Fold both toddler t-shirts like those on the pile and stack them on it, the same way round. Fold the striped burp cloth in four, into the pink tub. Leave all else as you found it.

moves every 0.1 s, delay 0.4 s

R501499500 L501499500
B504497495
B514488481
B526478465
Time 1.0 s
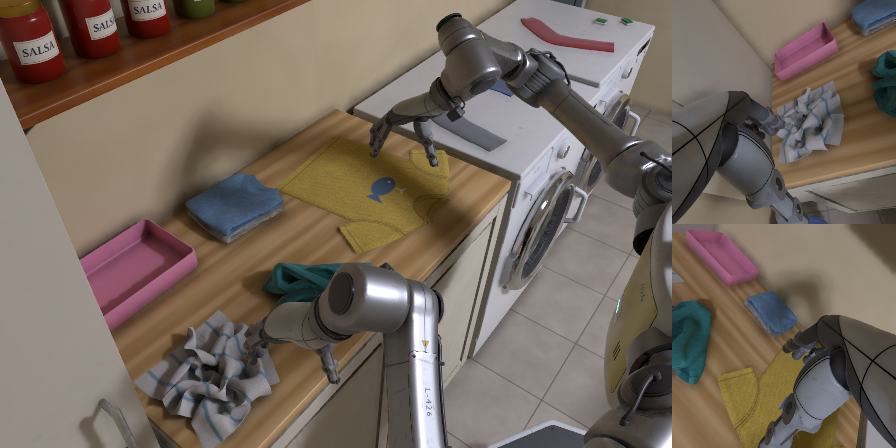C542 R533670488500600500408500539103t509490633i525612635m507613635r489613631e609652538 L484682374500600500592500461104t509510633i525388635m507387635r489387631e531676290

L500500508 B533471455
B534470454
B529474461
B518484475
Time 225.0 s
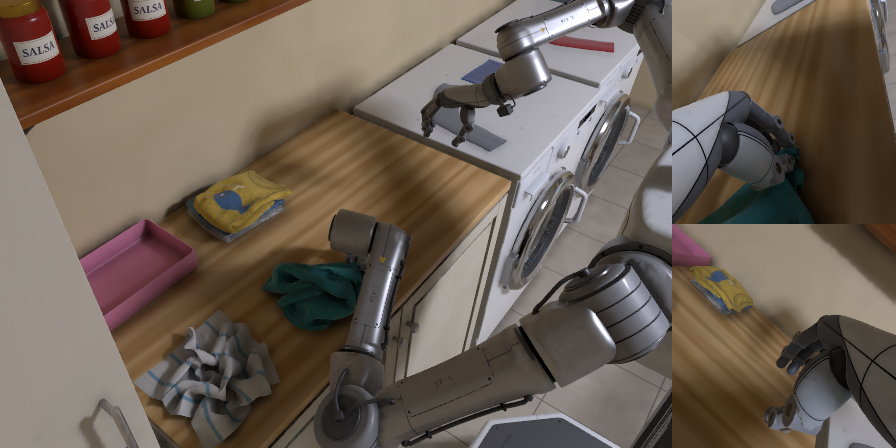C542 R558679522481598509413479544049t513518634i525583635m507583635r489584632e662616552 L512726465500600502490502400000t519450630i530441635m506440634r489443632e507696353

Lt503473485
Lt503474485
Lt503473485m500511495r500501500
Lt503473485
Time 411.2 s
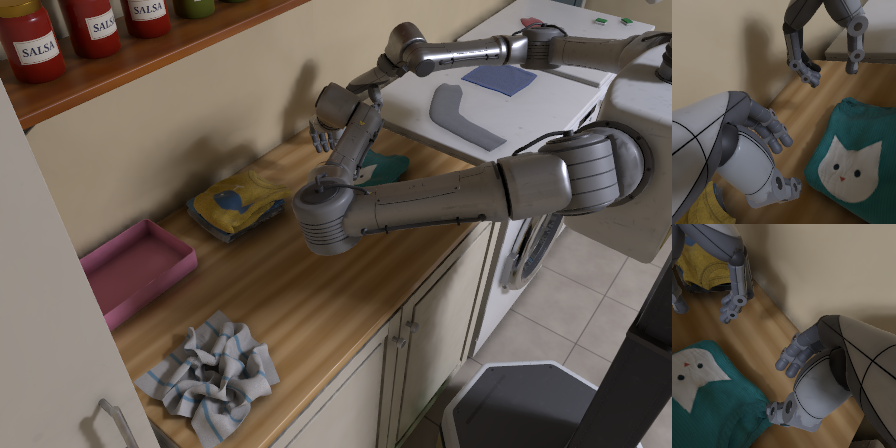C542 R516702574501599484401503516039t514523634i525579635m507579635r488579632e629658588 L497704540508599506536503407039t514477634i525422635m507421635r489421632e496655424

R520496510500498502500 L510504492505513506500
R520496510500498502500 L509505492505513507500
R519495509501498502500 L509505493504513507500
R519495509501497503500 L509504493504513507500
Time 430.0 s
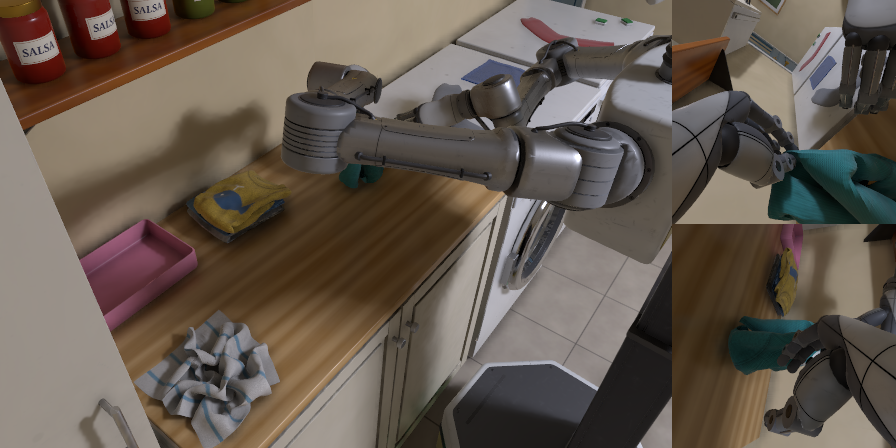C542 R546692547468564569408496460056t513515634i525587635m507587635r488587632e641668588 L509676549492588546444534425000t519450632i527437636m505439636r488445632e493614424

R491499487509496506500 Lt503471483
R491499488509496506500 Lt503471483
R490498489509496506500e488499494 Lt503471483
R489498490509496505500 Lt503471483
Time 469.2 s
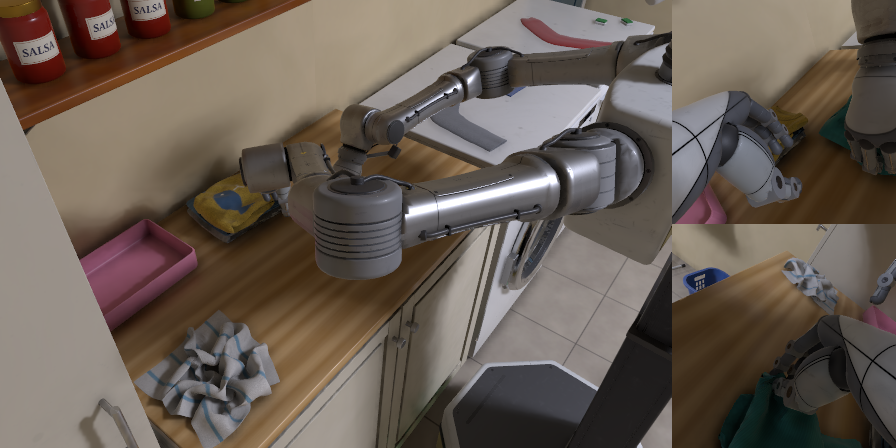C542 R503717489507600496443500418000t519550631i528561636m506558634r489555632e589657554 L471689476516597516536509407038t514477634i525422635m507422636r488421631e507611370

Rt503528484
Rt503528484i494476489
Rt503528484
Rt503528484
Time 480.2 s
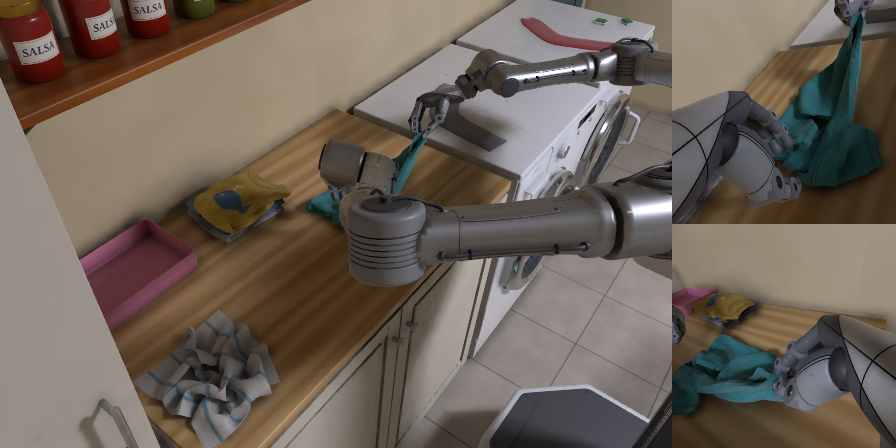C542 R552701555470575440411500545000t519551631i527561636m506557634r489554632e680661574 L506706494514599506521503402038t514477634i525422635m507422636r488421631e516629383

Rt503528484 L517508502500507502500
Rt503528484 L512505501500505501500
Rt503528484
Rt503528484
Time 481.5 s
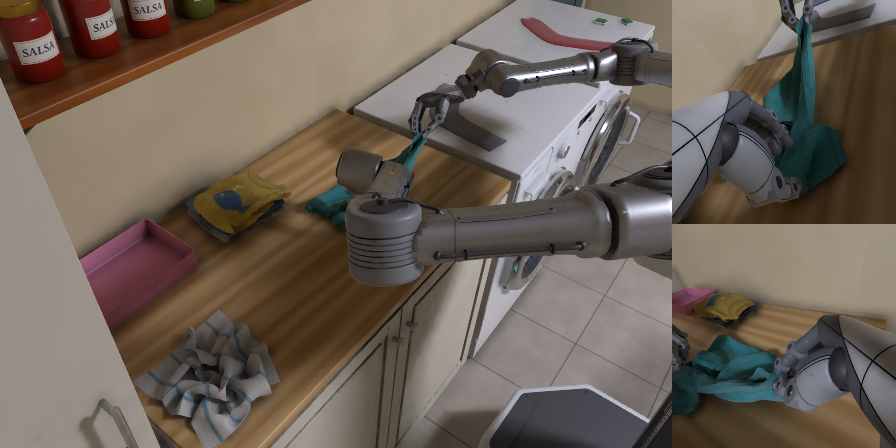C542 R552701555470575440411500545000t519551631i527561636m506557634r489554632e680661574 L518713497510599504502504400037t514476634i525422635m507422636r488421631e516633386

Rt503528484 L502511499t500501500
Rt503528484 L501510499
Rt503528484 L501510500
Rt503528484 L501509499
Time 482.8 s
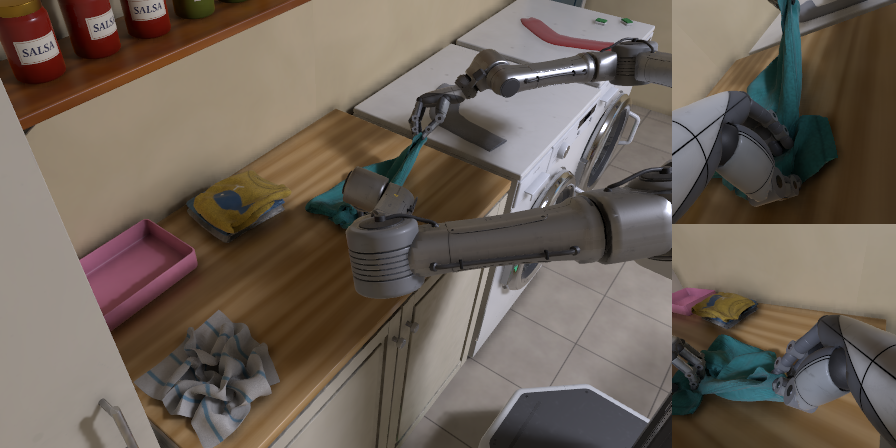C542 R552701555470575440411500545000t519551631i527561636m506557634r489554632e680661574 L520726500509599505502505400033t515474634i525424635m506424635r489423631e517644390

Rt503528484 Lt500499500i500502500m500502500r500502500
Rt503528484 Lt500494499r500505500
Rt503528484 L501502499t501489498i499505499m500503499r500506500
Rt503528484 Lt501486497i499506499m500503499r500505500
Rt503528484 Lt501486496i499507498m500504498
Rt503528484 Lt500492498i500505499m500504500r500502500
Rt503528484 Lt499498500i500502500r500502500
Rt503528484 Lt499497499i500503499m500503500r500502500
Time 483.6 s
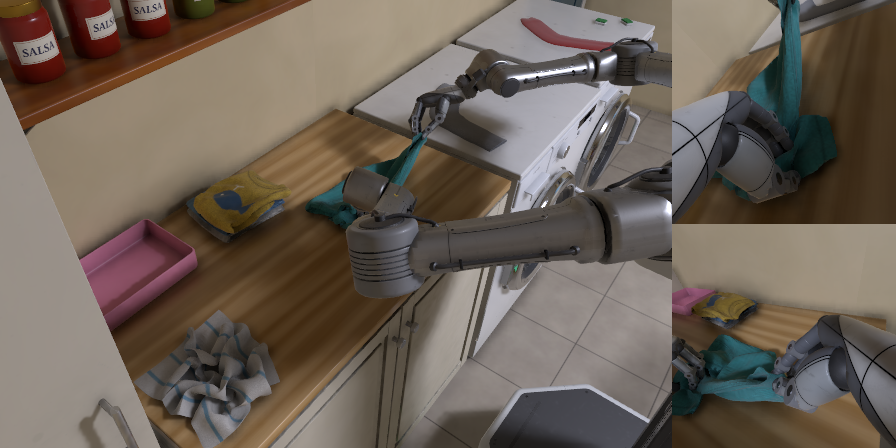C542 R552701555470575440411500545000t519551631i527561636m506557634r489554632e680661574 L520726500509599505502505400023t516467633i524428635m506427635r489429631e517644390

Rt503528484 Lt499498500i500503500r500503500
Rt503528484 Lt499494498i500505499m500503499
Rt503528484 Lt499495499m500503500r500502500
Rt503528484 Lt500490496i499507498m500505499r500502500
Rt503528484m500491496 Lt500491497r500502500
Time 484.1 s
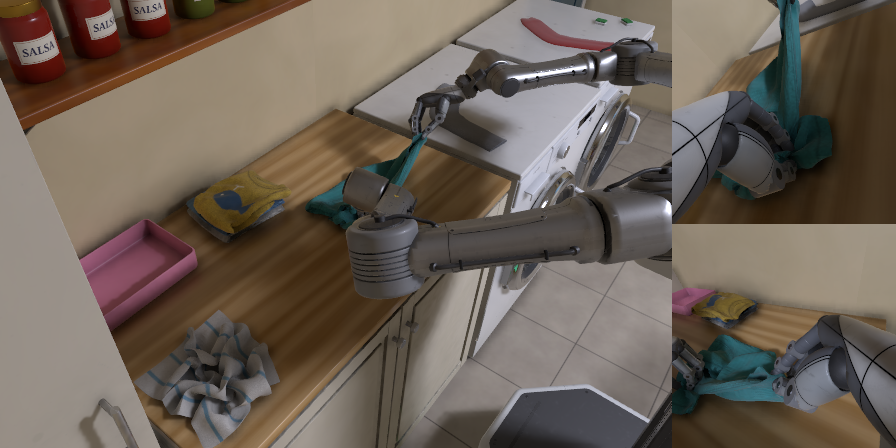C542 R552701555470575440411500545000t519551631i527561636m506557634r489554632e680661574 L520726500509599505502505400007t518456631i524435633m507432634r489433631e517644390

Rt503528484 Lt501485494i499510497m500506499r500502500
Rt503528484 Lt501485494r500502500
Rt503529484 Lt502478489i498516494m499508497r500502500
Rt503529484r500499500 Lt502476487i498518493m499509496r500502500
Rt503529484 Lt502475487r500502500
Rt503529484i494475489 Lt502475487i497519493m500509497
Rt503529484 Lt503474486r500502500
Rt503529483 Lt503474486i497520492
Rt503529483i494474488m499490495 Lt503473485m500509496r500502500
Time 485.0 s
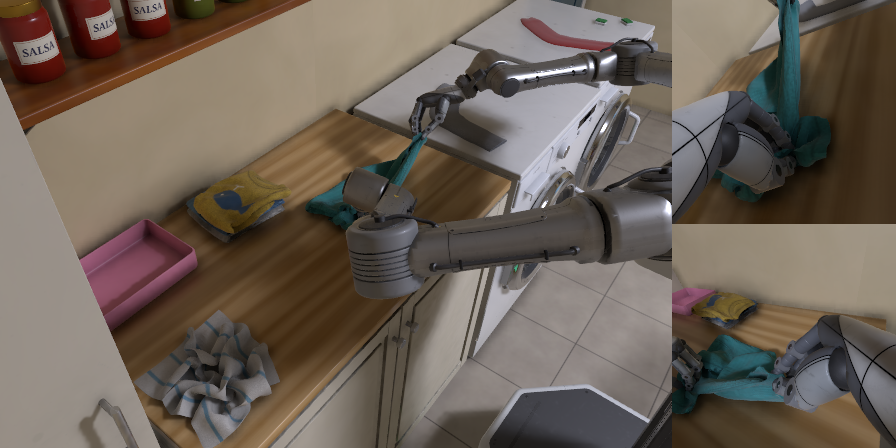C542 R552701555470575440411500545000t519551631i527562636m507557634r489554632e680661574 L520726500509599505502505400000t518452630i525436634m506437633r489438631e517644390

Rt503529483 Lt503473485i497521491m500510496
Rt503529483 Lt503473485
Rt503529483 Lt503473485m499510496r500501500
Rt503529483 L501498499t503473485
Rt503529483 L500493499500498499500t503473485
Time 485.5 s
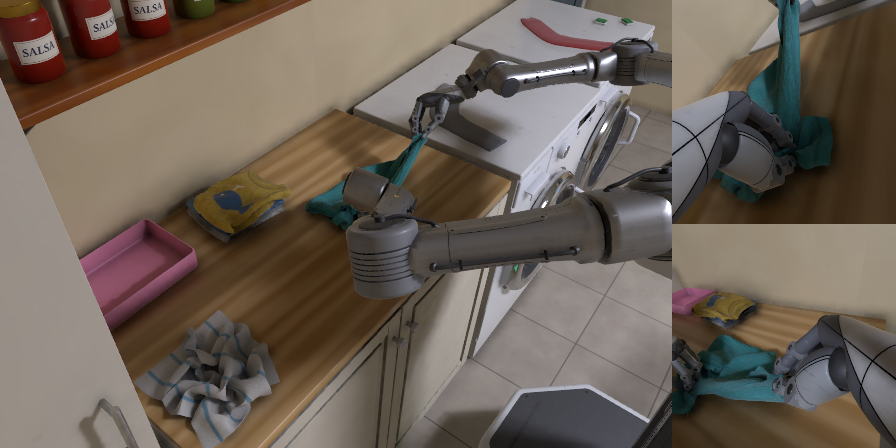C542 R552701555470575440411500545000t519551632i526562636m507557635r489553632e680661574 L520726500509599505502505400000t518452631i527437635m507438634r489440631e517644390

Rt503529483 L500488500500496498500t503473485
Rt503529483 L500485500500496498500t503472485
Rt503529483 L500484500501497498500t503472485
Rt503529483 L500484500501497498500t503472485m500510496r500501500
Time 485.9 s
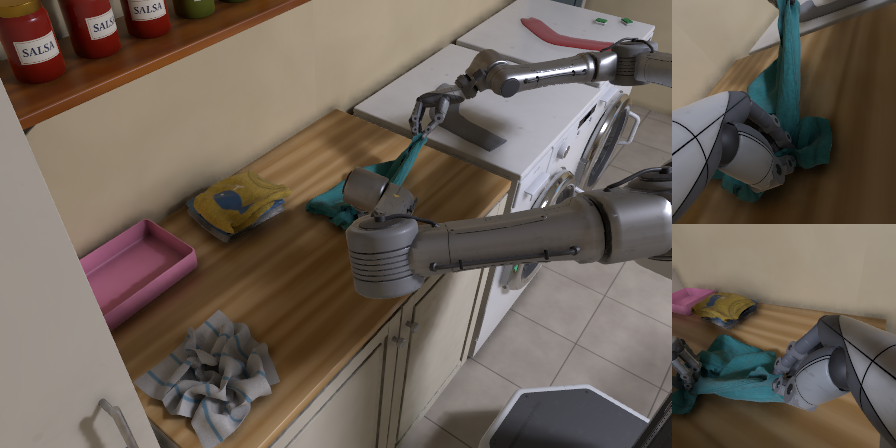C542 R552701555470575440411500545000t519551632i526562636m507557635r489553632e680661574 L520726500509599505502505400000t518452631i524437635m506438634r489441631e517644390

Rt503529483 L500485500500496498500t503472485i497522491
Rt503529483 L499486500500496497500t503472485
Rt503529483 L500486500500496497500t503472484r500501500
Rt503529483 L500485500500497498500t503471484i496523490m499511495
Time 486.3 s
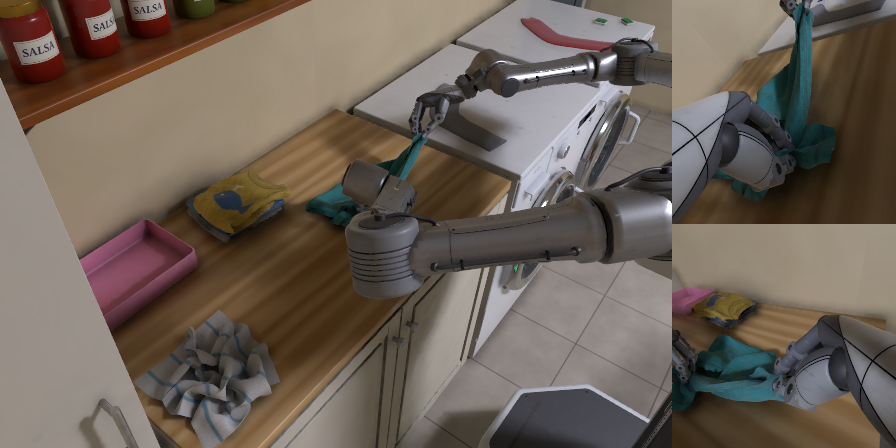C542 R552701555470575440411500545000t519551632i526562636m507557635r489553632e680661574 L520720500512599507508506400000t519451631i525436635m506438634r489441631e517641388

Rt503529483 L500487500500497498500t503471484
Rt503529483 L500492500t503471484
Rt503529483 Lt503472485
Rt503529483 Lt503472485
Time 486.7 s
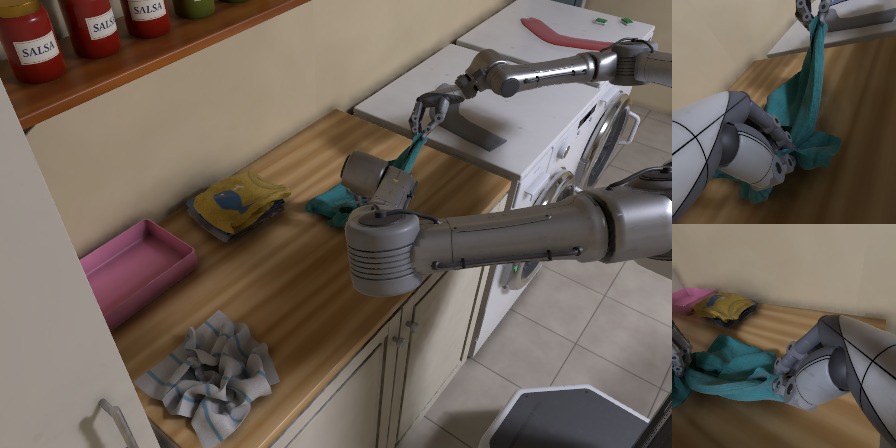C542 R552701555470575440411500545000t519551632i526562636m507557635r489553632e680661574 L519714501515599507514505401000t518451631i525436635m506438635r489442632e517639387

Rt503529483 Lt503472485
Rt503529483 Lt503472484
R501498499t503529483 L501498499t503472484
R500495500500501501500t503529483 L498490500502498498500t503472484
R499491501500501503500t503529483 L494481501503495496500t503472484
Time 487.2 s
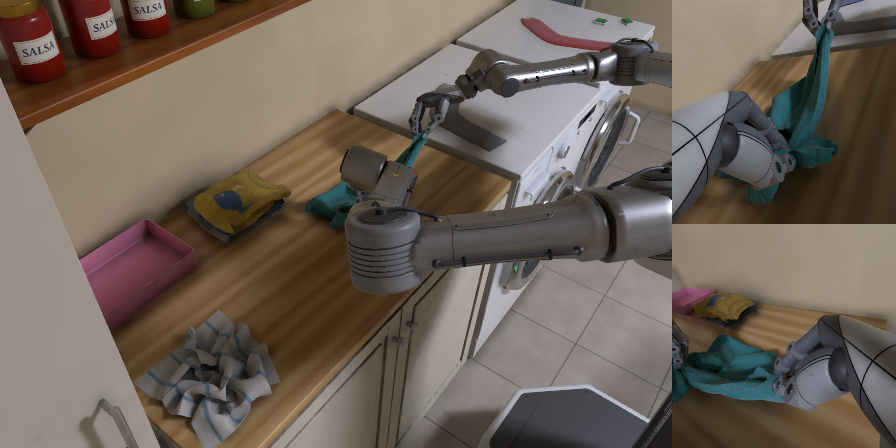C542 R552701555470575440411500545000t519551632i526562636m507557635r489553632e680661574 L519711501517598508516505401000t519450631i518435636m505440634r489443632e516637387

R498489501500501503500t503529483 L492477501504494495500t503472484
R498488500500501503500t503529483 L493476501504494494500t503472484e500488496
R498487500500502503500t503529483 L493476501504494494500t503472484
R498486501500502503500t503529483 L492475501504494494500t503472484
R498487501500501503500t503529483 L493477501503494494500t503472484
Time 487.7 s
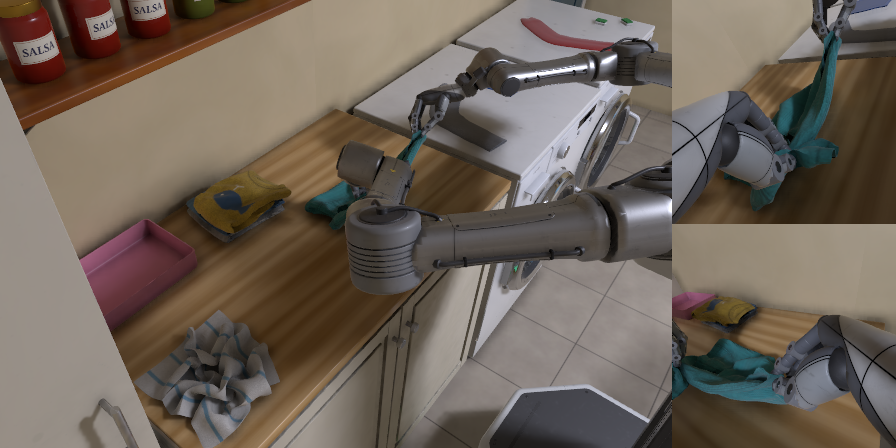C542 R552699555468574441411498545000t519551632i526562636m507557635r489553632e680661574 L517706501520597512521507402000t519450631i518435636m505440634r489443632e516636386

R497485501500501504500t503530483 L493475502503494495500t503472484
R497484502500501504500t503530483 L493475502504494495500t503472484
R498484502500501503500t503530483r500499500 L493474501504494494500t503472484
R498483501500502503500t503530483 L493474501504494494500t503472484
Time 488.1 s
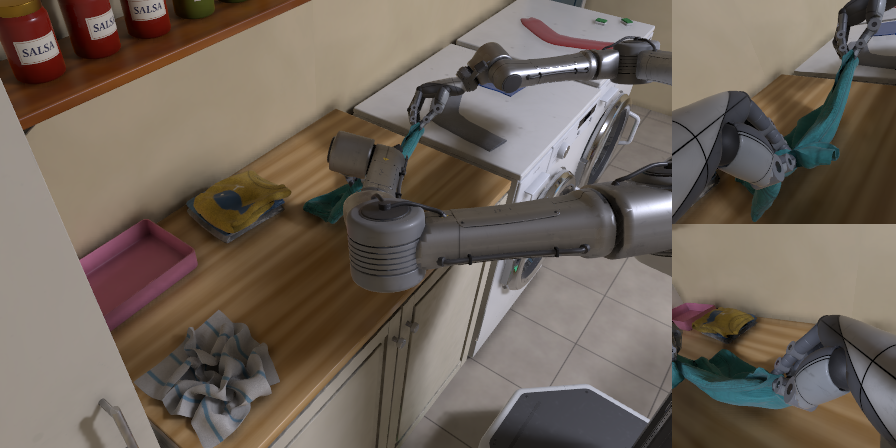C542 R550693556464572441412494548000t519551632i526562636m507557635r489553632e681660573 L514696502527594519530511405000t519450631i518435636m505440634r489443632e516631383

R497483501500502503500t503530483 L493475502504494495500t503472484
R497482501500501503500t503530483 L493474502504494495500t503472484
R497482502500501503500t503530483 L493474502504494494500t503472484e501490500
R497481502500501503500t503530483e496496503 L493473502504495496500t503472484
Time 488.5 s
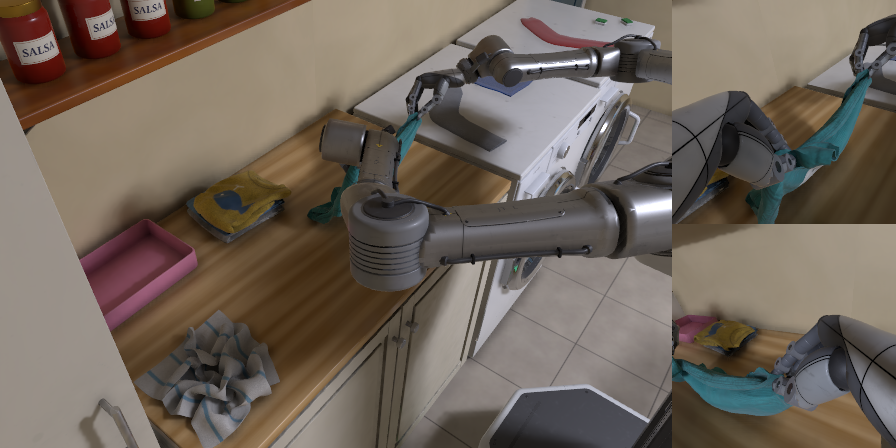C542 R548687557459570442413490549000t519551632i526562636m507557635r489553632e681660574 L511685504533590527540513409000t519450631i518435636m505440634r489443632e517627380

R497480502500501503500t503530483 L493472502504496498500t503472484
R496478502501501504500t503530483 L494471502505497498500t503472484
R497480501501501503500t503530483 L495474501505497498500t503472484
R496478502500501503500t503530483 L493472501505497498500t503472484
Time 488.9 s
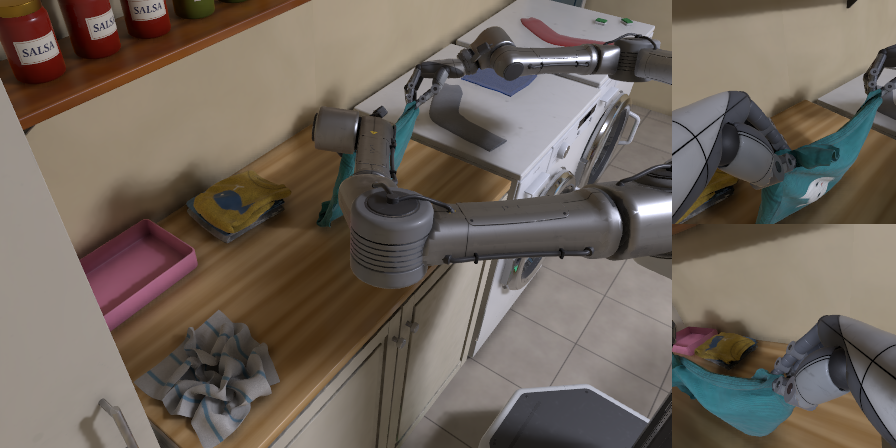C542 R546680558455569443415486551000t519551632i526562636m507557635r489552632e680659574 L507675505538586536549515414000t519450631i518435636m505440634r489443632e517624378

R496477503500501503500t503530483 L493472502505497498500t503472484
R496476503500501503500t503530483 L493472502505497498500t503472484
R496475503500501504500t503530483 L494471502505496498500t503472484
R496474502500501504500t503530483 L494471502505496498500t503472484
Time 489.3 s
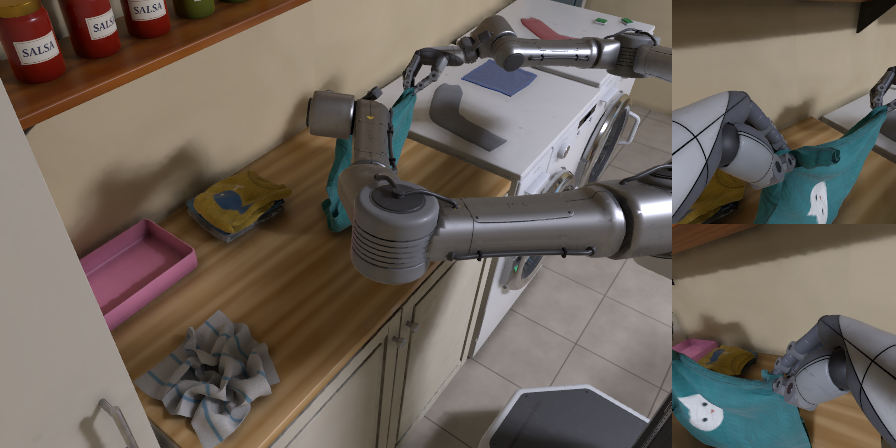C542 R544671559451567444416482552000t519551632i526562636m507557635r489552632e679657575 L504662506538582543553519417000t519450631i518435636m505440634r489443632e518620377

R496474502500501503500t503530483 L494471502505497498500t503472484
R495473503500501503500t503530483 L494471502505497498500t503472484
R495472504500501503500t503530482 L493470503505496498500t503472484
R495472503501501503500t503530482 L493470503505496498500t503472484e500492505
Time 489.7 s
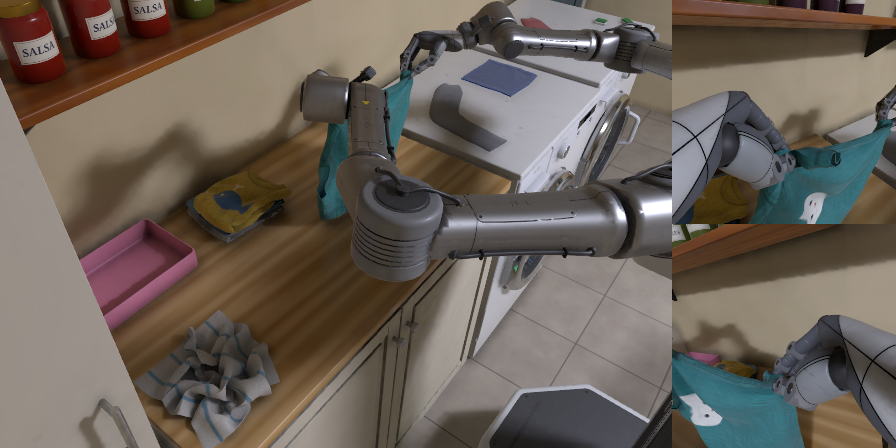C542 R542661561447564445418478553000t519551632i526562636m507557635r489552632e677654576 L500650508538577551558523422000t519450631i518435636m505440634r489443632e518617376

R495470503501501503500t503530483 L494469502505497498500t503472484
R496470503500501503500t503530483 L495470502505497498500t503472484
R495469503500501504500t503530482 L494469502505496498500t503472484
R495468504500501504500t503530482 L494469502505496498500t503472484
